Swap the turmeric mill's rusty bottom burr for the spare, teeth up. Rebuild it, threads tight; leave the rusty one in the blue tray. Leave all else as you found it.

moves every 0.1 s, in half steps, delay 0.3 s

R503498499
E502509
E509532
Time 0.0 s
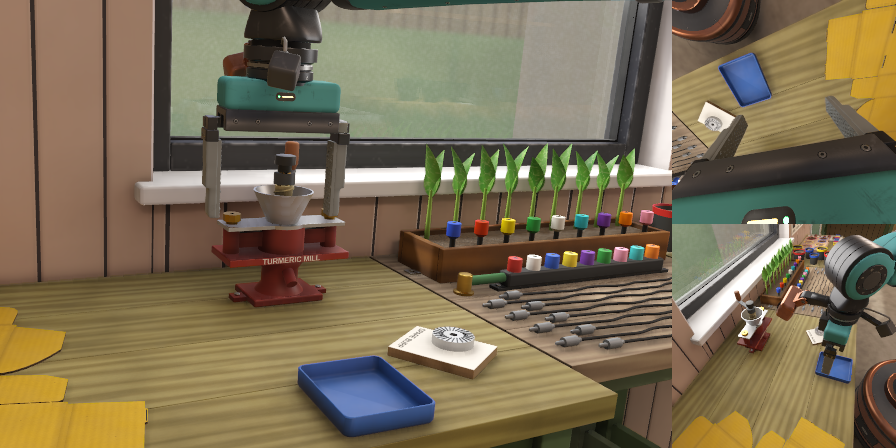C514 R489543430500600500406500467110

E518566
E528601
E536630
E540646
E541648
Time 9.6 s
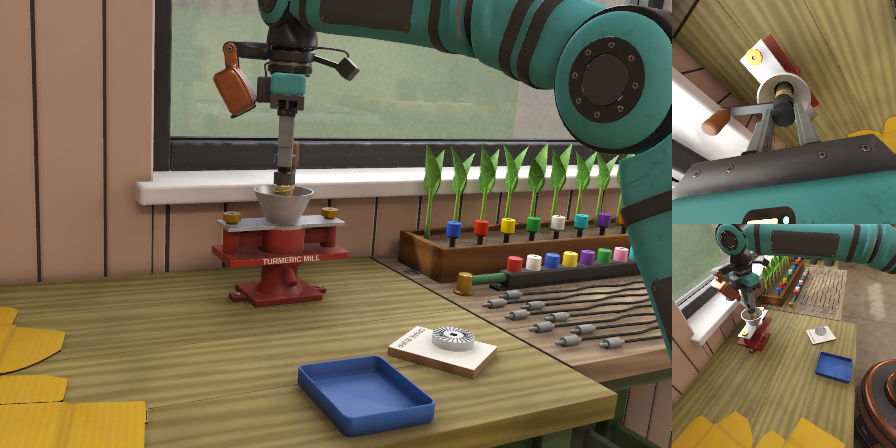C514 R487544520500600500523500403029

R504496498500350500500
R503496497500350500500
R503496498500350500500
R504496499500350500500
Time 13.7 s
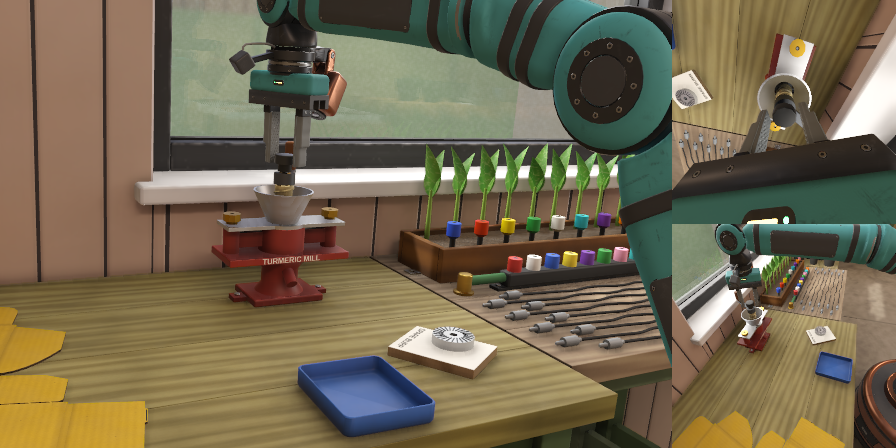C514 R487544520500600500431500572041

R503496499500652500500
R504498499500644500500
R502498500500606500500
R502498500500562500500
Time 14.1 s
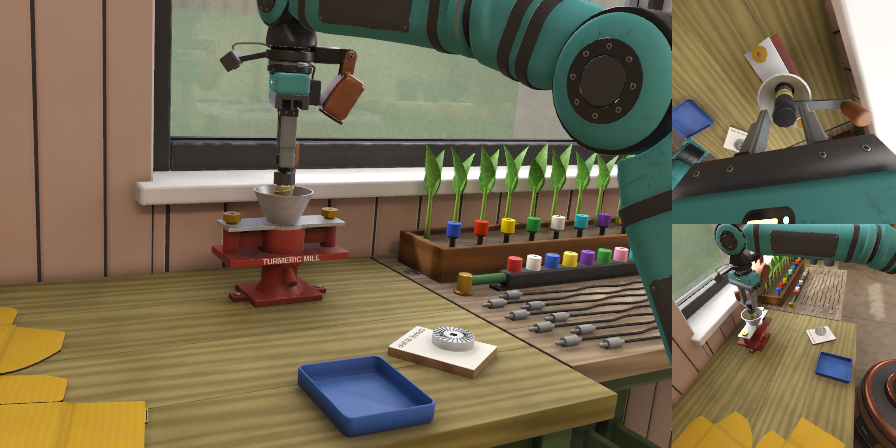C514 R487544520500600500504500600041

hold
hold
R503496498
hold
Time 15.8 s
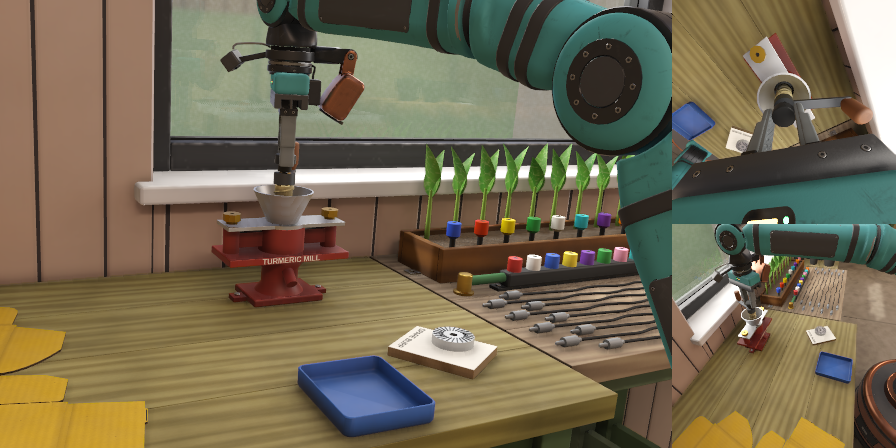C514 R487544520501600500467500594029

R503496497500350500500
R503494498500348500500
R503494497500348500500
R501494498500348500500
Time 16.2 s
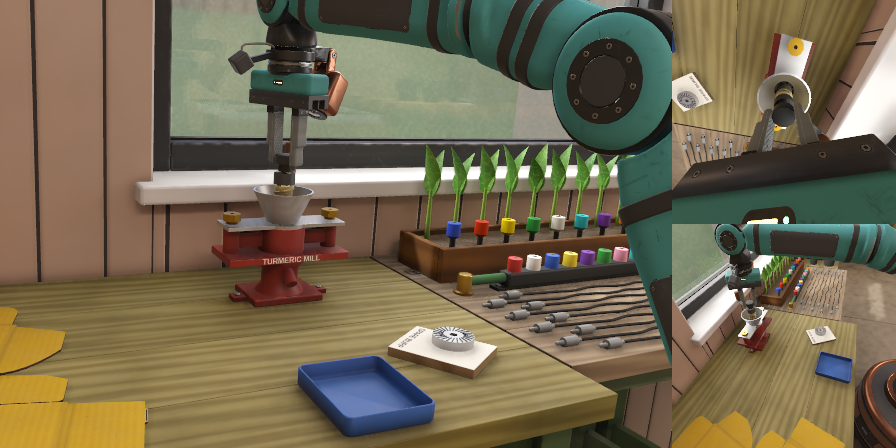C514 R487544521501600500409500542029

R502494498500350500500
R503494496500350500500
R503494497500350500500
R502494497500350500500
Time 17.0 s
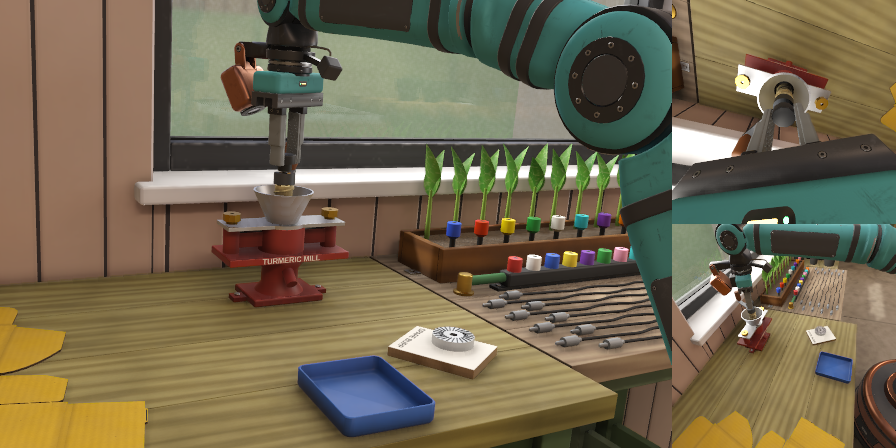C514 R487544520500600501462501407029

R502492498500348500500
R502492498500350500500
R503492497500350500500
R502492497500350500500
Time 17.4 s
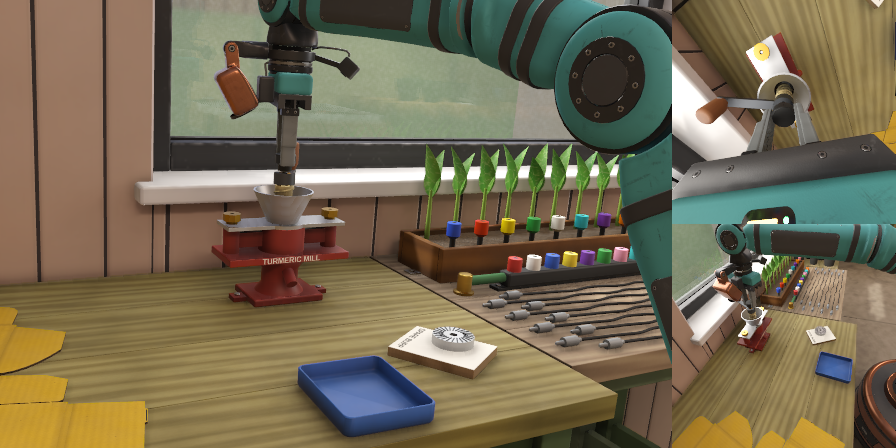C514 R487544520500600500541500409029

R503492497500350500500
R503492498500350500500
R504492499500350500500
R502492498500372500500
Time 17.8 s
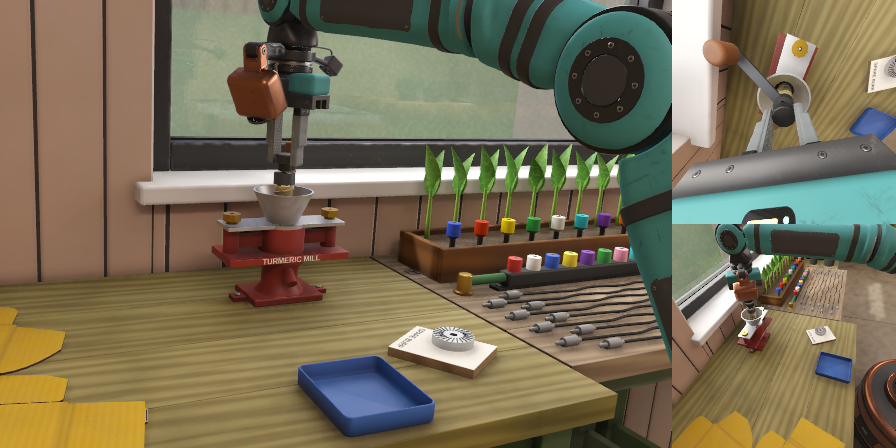C514 R487544520500600500594500467029

R502492498500416500500
R502492499500458500500
hold
hold
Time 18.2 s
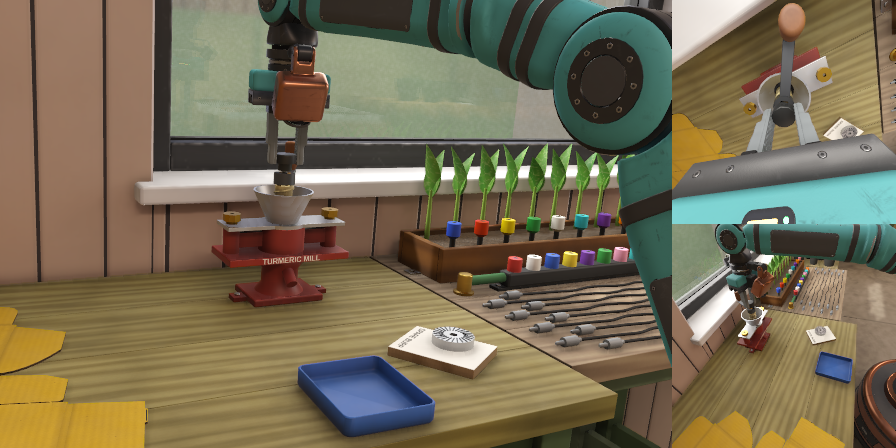C514 R487544520500600500593500536029

hold
R503492499500500500512
hold
hold
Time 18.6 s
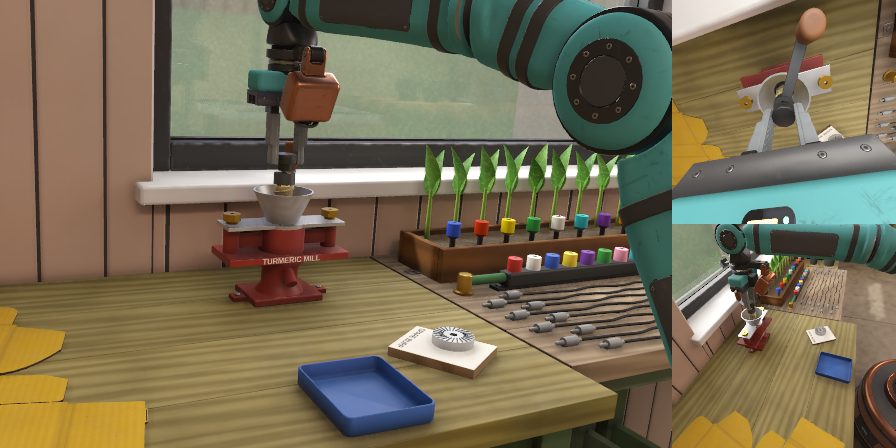C514 R487544520500600500591500542029

hold
R503500499500508500500
R503498499500544500500
R503498499500588500500
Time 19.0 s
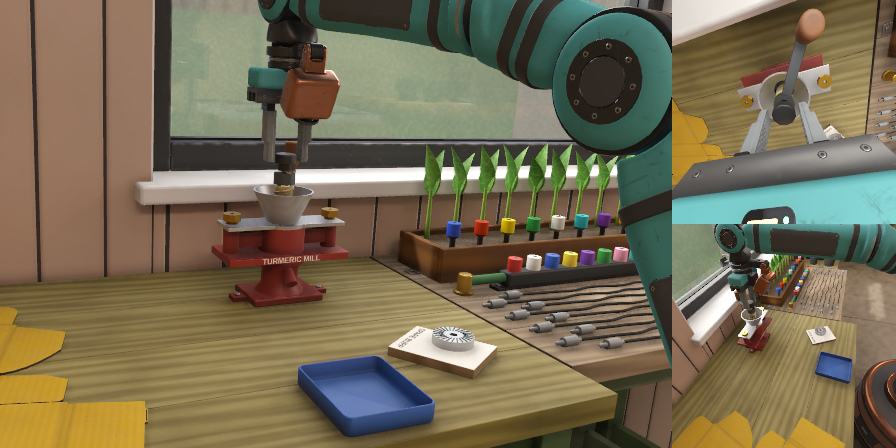C514 R487543520500600500591500542041

R501498498500626500500
R502498499500644500500
R502498498500648500500
R504496498500650500500
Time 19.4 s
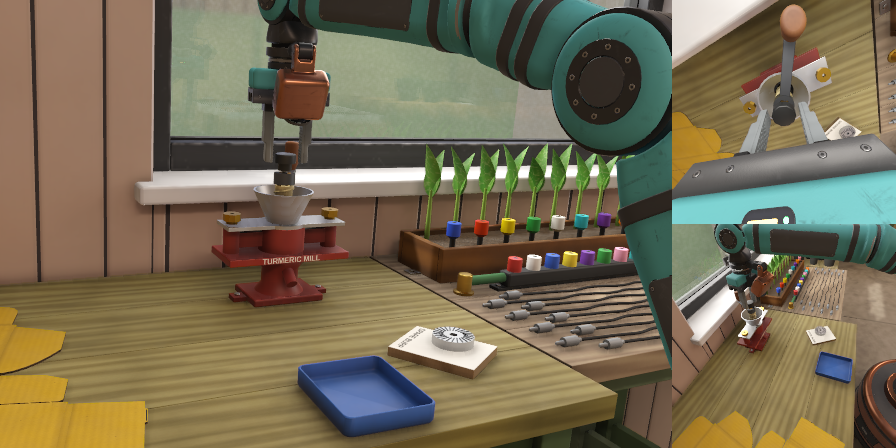C514 R487543520500600500600500509041

R504496499501650502500
R503498498501650502500
R502498499501650502500
R501498498500650500500
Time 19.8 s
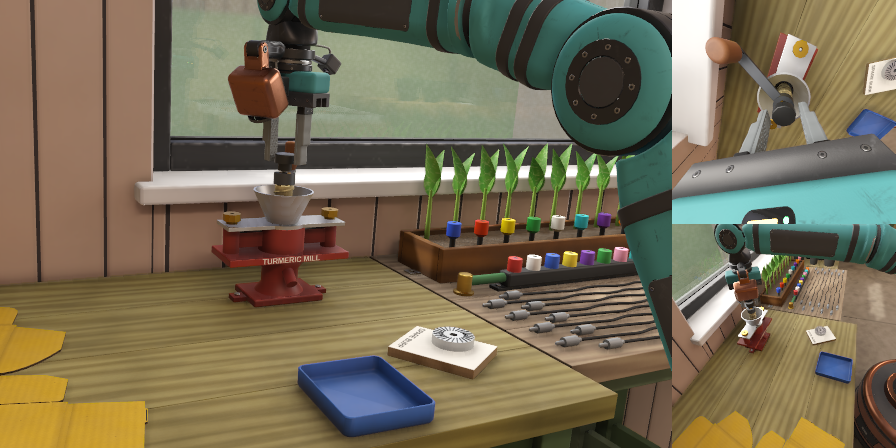C514 R487543520500600499576500435041

R503496499500652500500
R502496499500652500500
R504496498500650500500
R504498497500650500500
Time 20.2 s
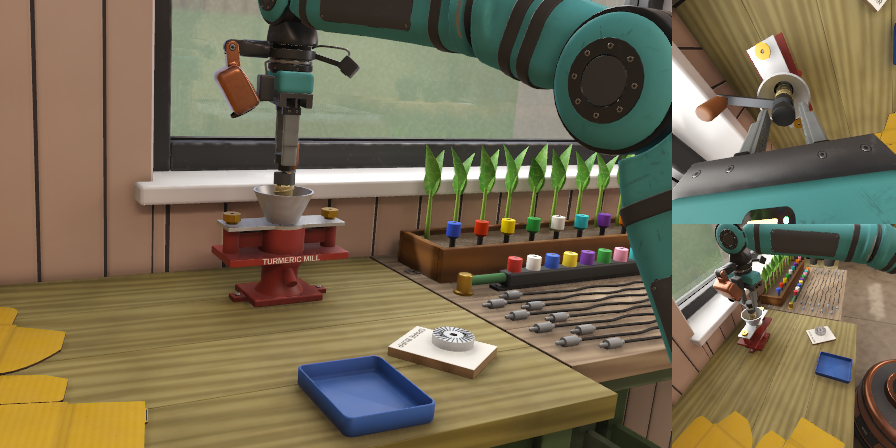C514 R487543520500600500505500400041

R504498499500650500500
R502498499500650500500
R501498499500650500500
R501498498500650500500
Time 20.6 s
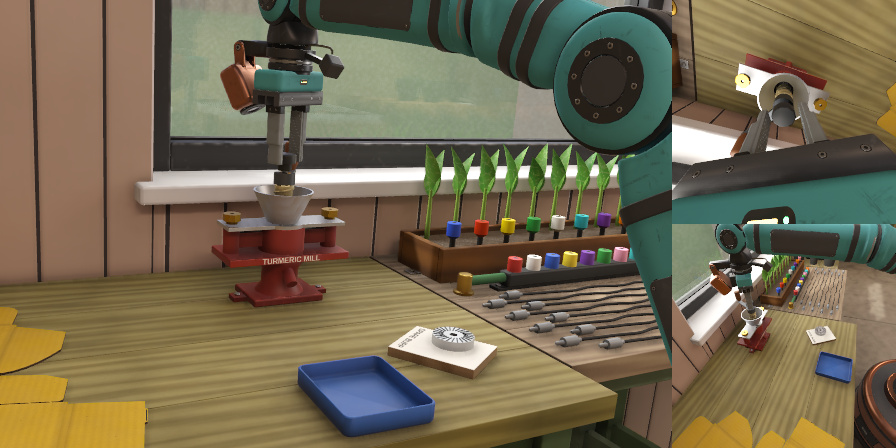C514 R487543520500600500431500427041

R503498499501650498500
R502496498500650498500
R504496498500652500500
R504498497500652500500
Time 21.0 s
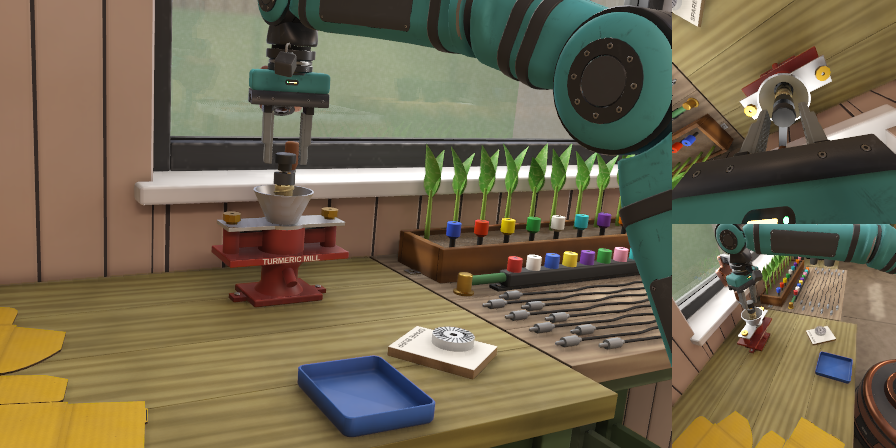C514 R487544520500600500400500499041

R504498498500652500500
R502498499500650500500
R501498499500650500500
R501498498500650500500
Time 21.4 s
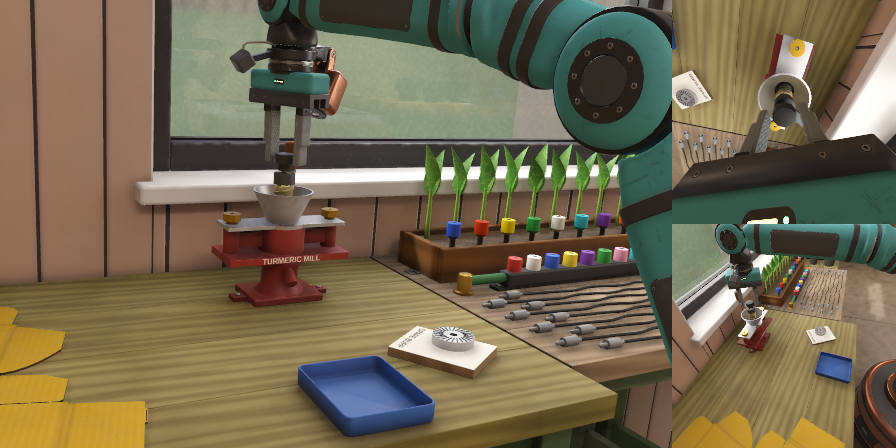C514 R487544520500600500431500572041

R503496499500650500500
R502496498500642500500
R504498500500606500500
R504498499
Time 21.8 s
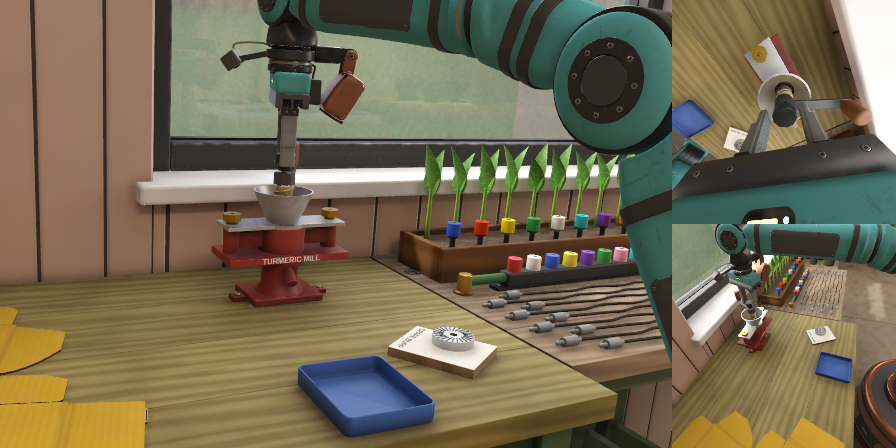C514 R487544520500600500504500600041

hold
hold
hold
hold
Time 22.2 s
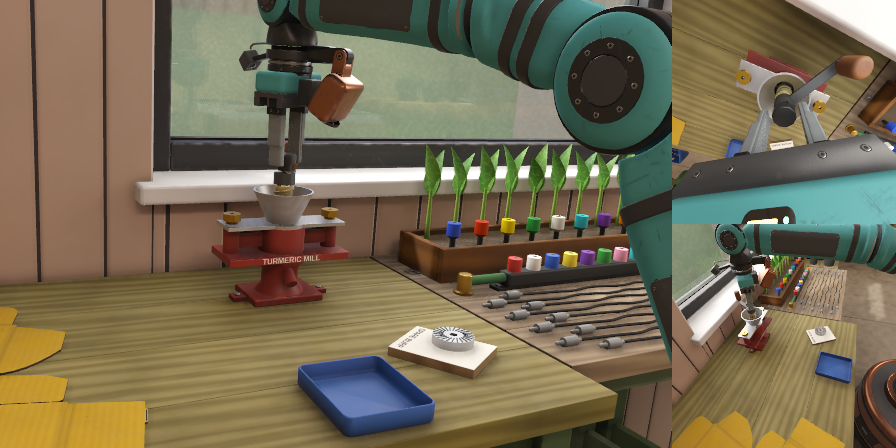C514 R487544520500600500548500588041

R502496499500500500460
hold
hold
hold
R502496499500476500500
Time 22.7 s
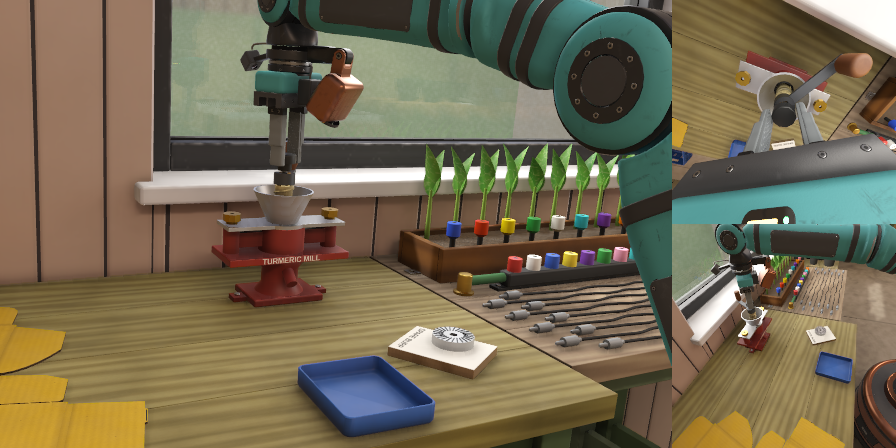C514 R487544520500600500549500587030

R502496499500434500500
R502496499500392500500
R501496497500364500500
R501496498500354500500
R502496498500350500500
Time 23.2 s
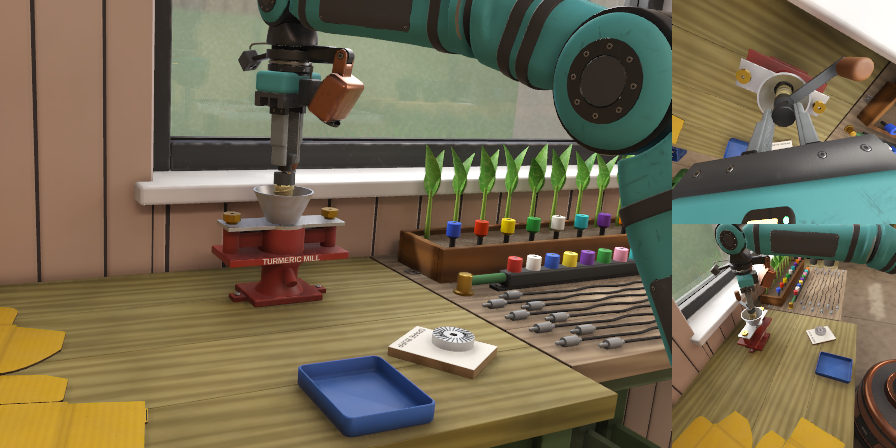C514 R487544520500600500533500594029

R502496498500350500500
R503496497500348500500
R502494497500348500500
R503494497500348500500
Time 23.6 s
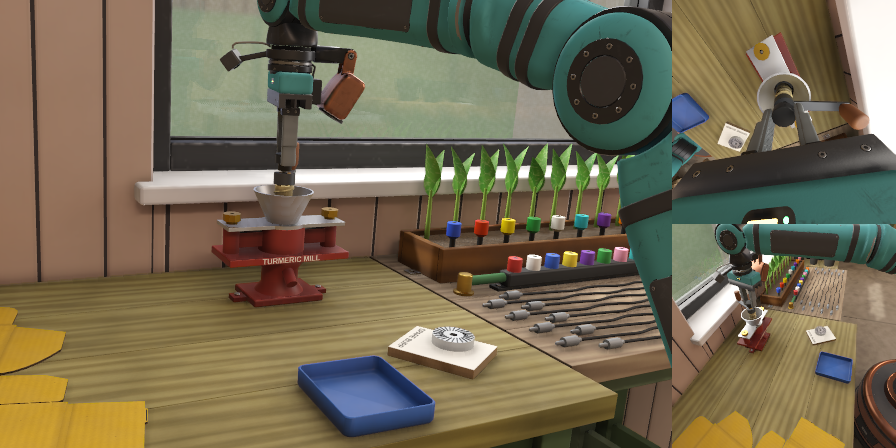C514 R487544520500600500458500591029

R502494496500350500500
R503494497500350500500
R503494497500350500500
R502494496500348500500
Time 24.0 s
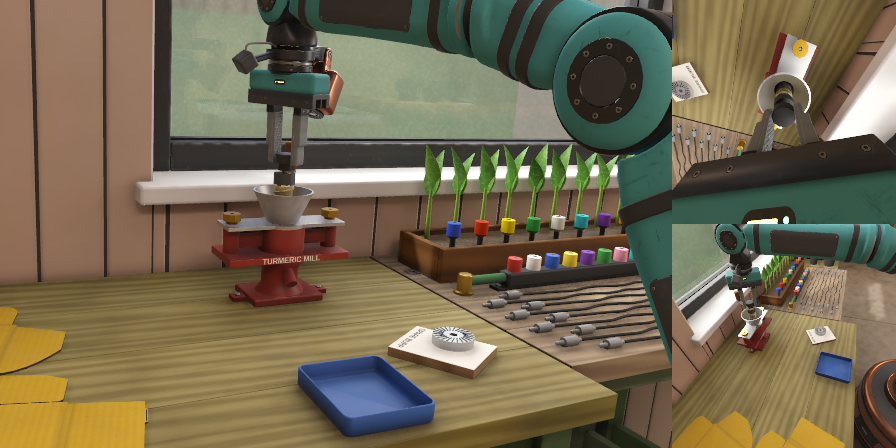C514 R487544521500600500405500532029

R503494496500348500500
R503494497500350500500
R502494497500350500500
R503494497500350500500
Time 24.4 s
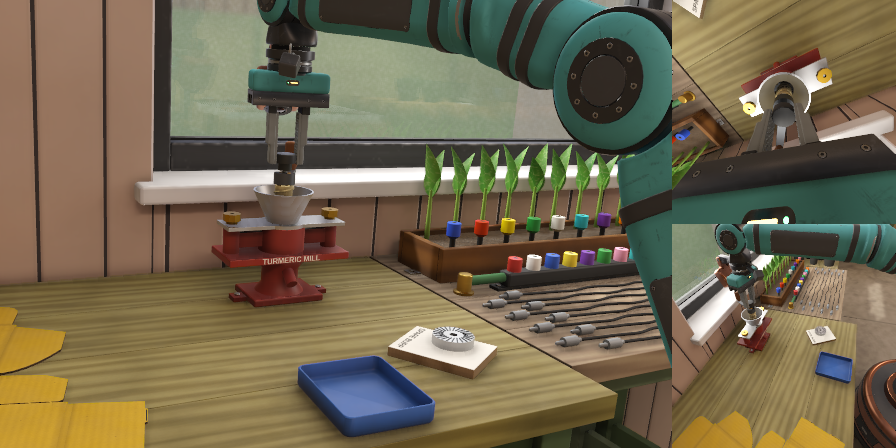C514 R487544521500600500411500454029

R503494498500348500500
R503492497500348500500
R504492497500350500500
R504492498500350500500
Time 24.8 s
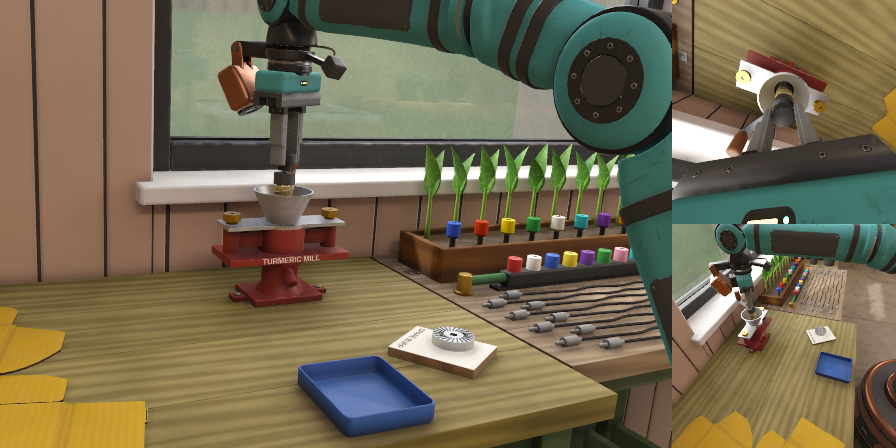C514 R487544520500600500472500404029

R503492497500350500500
R503492497500350500500
R504492498500350500500
R503492497500350500500
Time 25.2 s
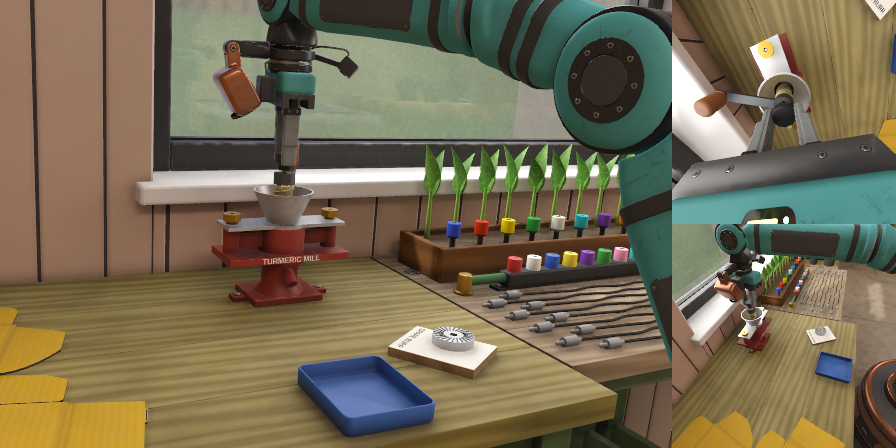C514 R487544520500600500550500413029

R503492498500348500500
R504492499500348500500
R502492498500372500500
R502492498500416500500
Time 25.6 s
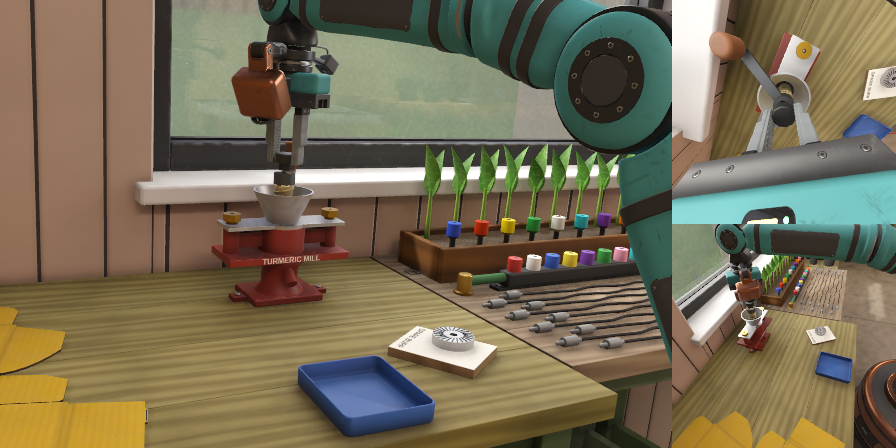C514 R487544520500600500597500476029

hold
hold
hold
hold
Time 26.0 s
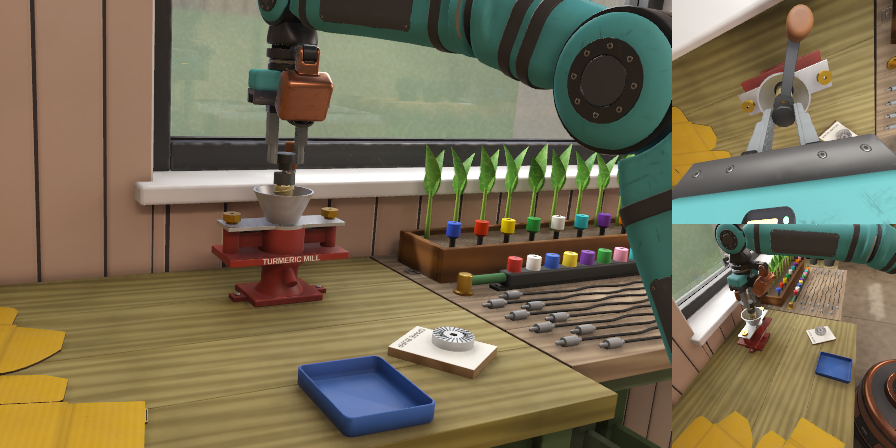C514 R487544520500600500592500539029

R503492499500500500512
hold
hold
hold
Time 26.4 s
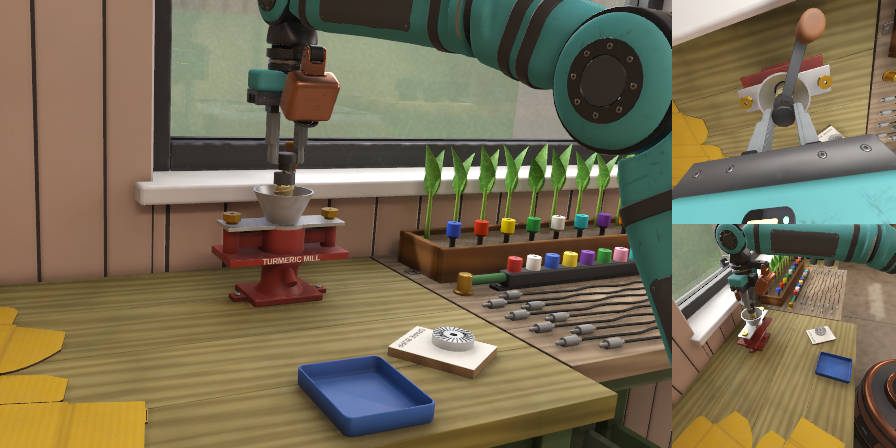C514 R487544520500600500591500542029

R503500499500508500500
R503498499500546500500
R503498499500588500500
R503498499500626500500
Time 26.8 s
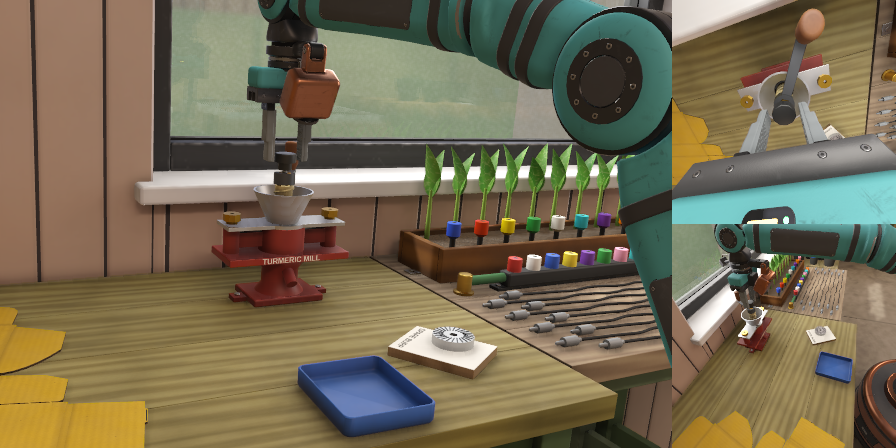C514 R487543520500600500591500542041

R502498499500642500500
R502498498500648500500
R502496498500650502500
R502498499501650502500
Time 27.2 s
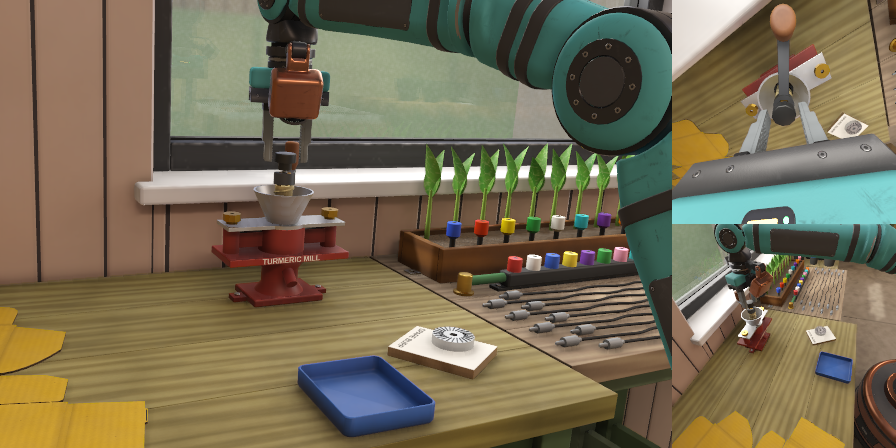C514 R487543520500600500600500499041

R502498499501650502500
R504498499500650500500
R504496498500650500500
R503496499500652500500
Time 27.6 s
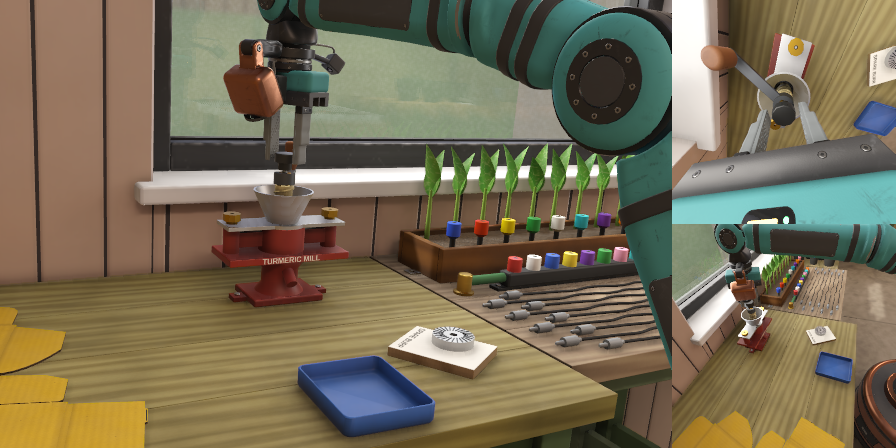C514 R487543520500600500569500427041

R502496499500652500500
R502498498500650500500
R502498498500650500500
R504498499502650499500
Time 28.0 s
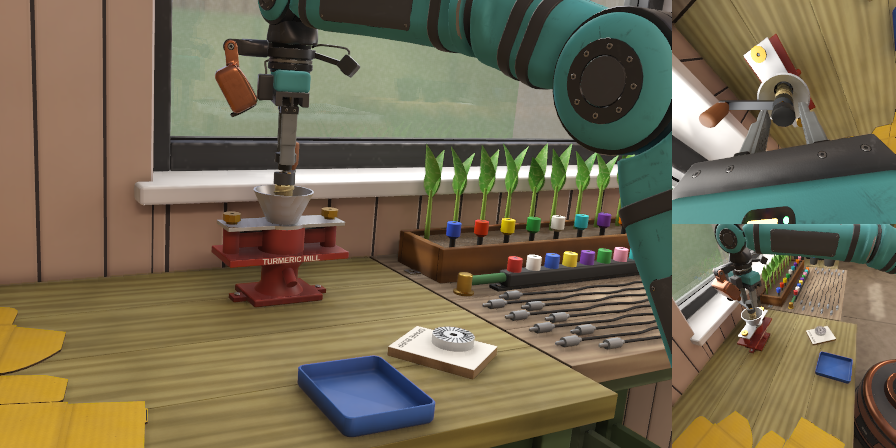C514 R487543520500600500495500400041

R503498498502650499500
R503498500501650499500
R503498499500650500500
R503496499500650500500
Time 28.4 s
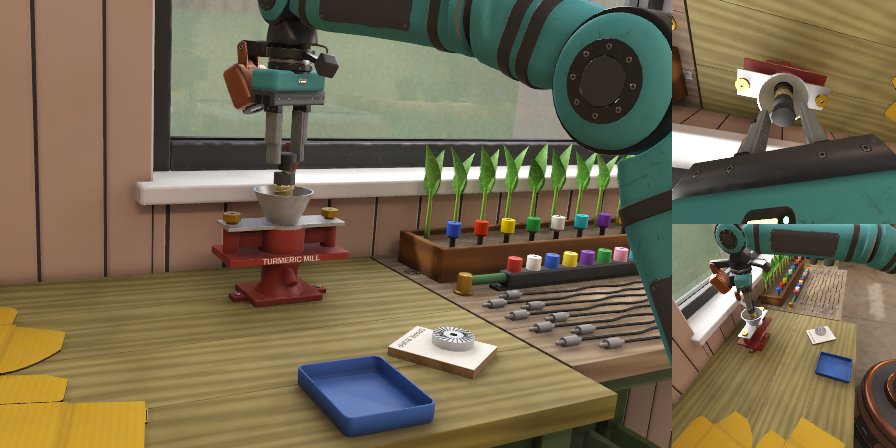C514 R487543520500600500424500435041

R502496498500650500500
R502496498500652500500
R502498498500652500500
R502498499500652500500
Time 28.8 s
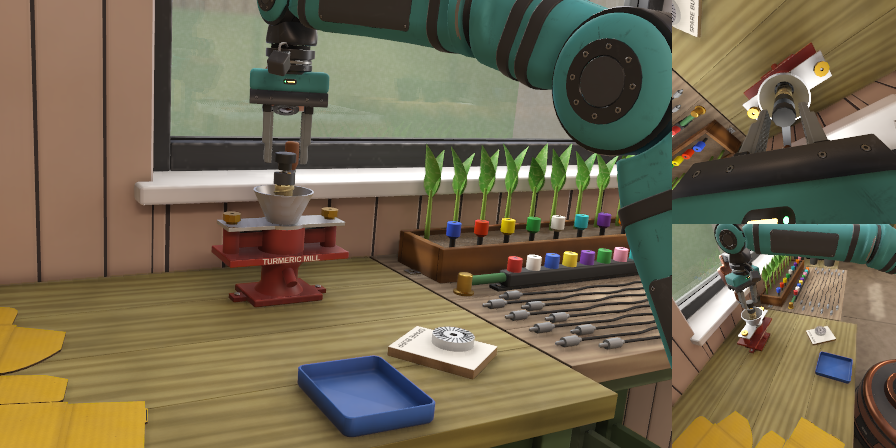C514 R487543520500600500400500510041

R502498499500650500500
R501498499500650500500
R503498499500650500500
R503498499500650500500
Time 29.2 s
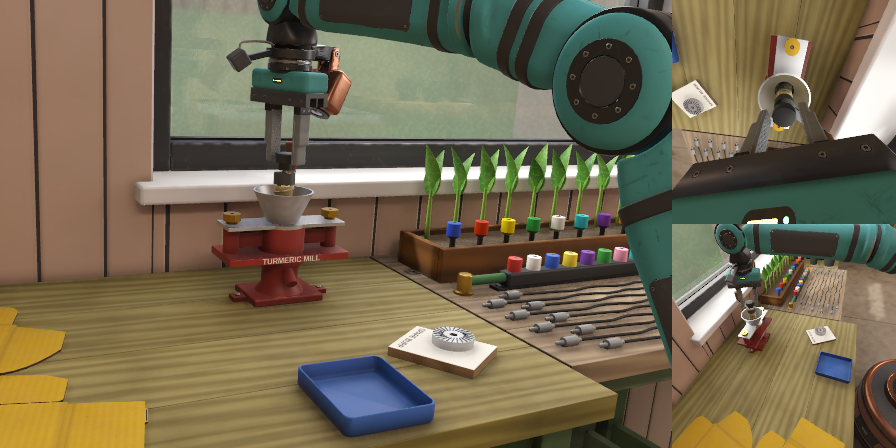C514 R487543520500600500439500579041

R502496498500642500500
R502496498500606500500
hold
R504498498
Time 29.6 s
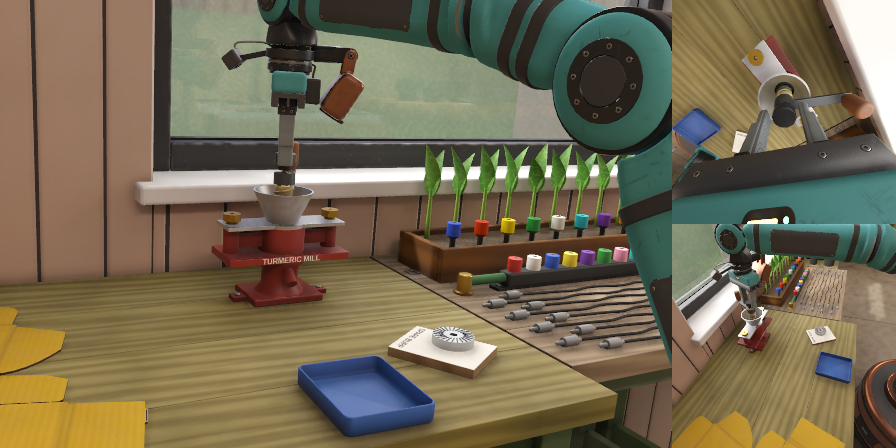C514 R487544520500600500514500599041

hold
hold
hold
R502496499500500500460
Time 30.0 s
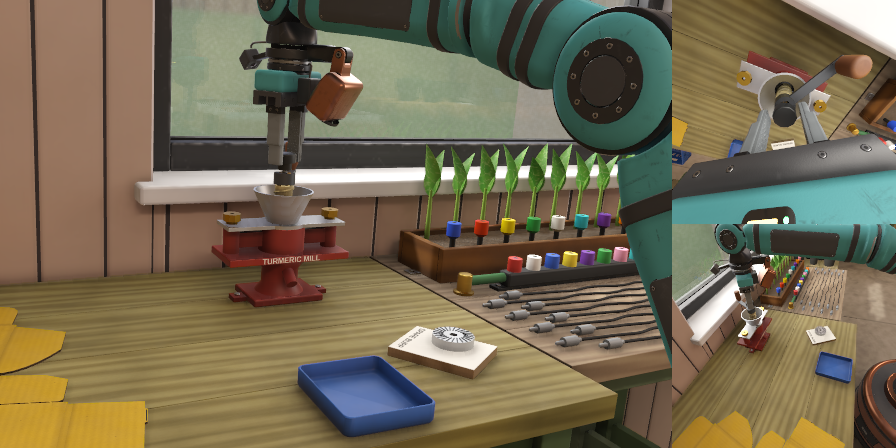C514 R487543520500600500549500587041

hold
hold
hold
R503496498500476500500
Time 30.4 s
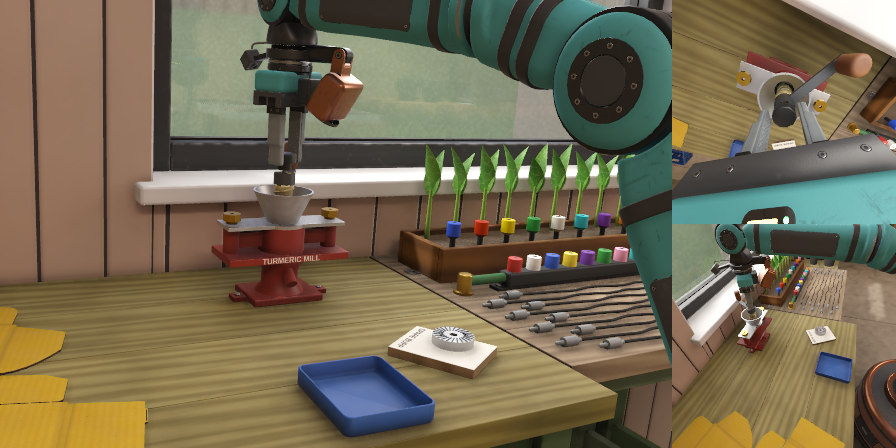C514 R487544520500600500549500587030

R503496498500434500500
R504496498500392500500
R501496497500364500500
R501496498500354500500
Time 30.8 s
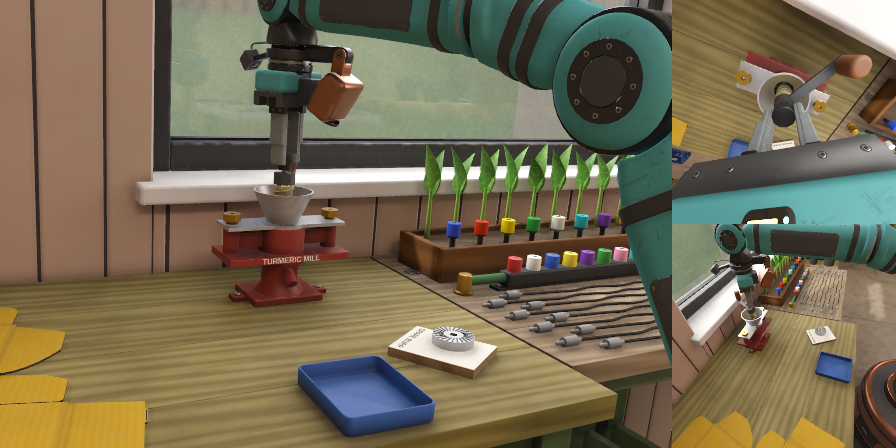C514 R487544520500600500540500592029

R502496498500350500500
R502496498500350500500
R503496499500350500500
R502494497500350500500
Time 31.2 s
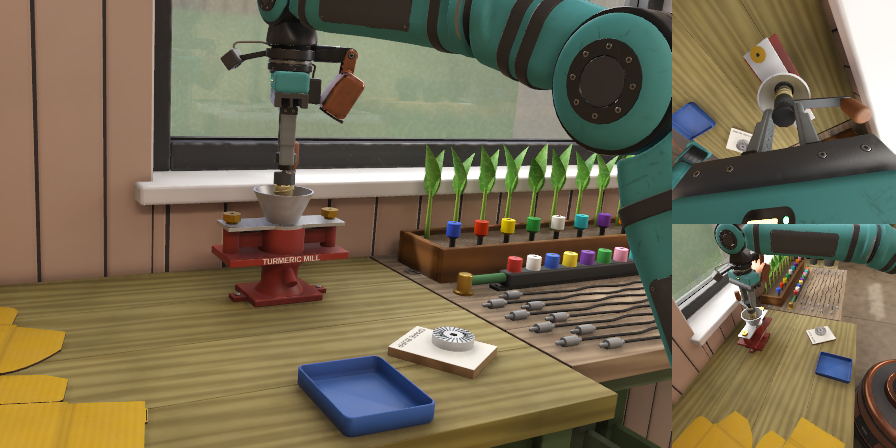C514 R487544520500600500467500595029

R503494497500348500500
R502496499500348500500
R502496499498350501500
R502496498498350500500
